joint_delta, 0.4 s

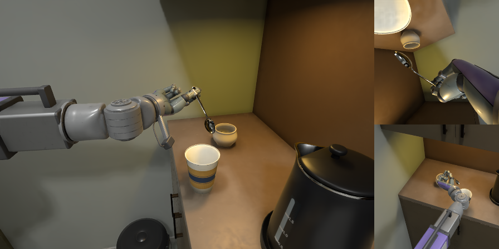R joints 36 91 91 85 -56 146, 739 -287 240, 93 -17 32, 32 79 -52, 0, tips 15 41 122, 24 51 120, 7 52 122, -8 29 64, -17 31 56. Torso joints 651. Camera 389 -696 422, 54 70 -46, 78 -62 -2

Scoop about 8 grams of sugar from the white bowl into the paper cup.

R420492549436600569501t502514494i498493497m499495497r500500499l501500501
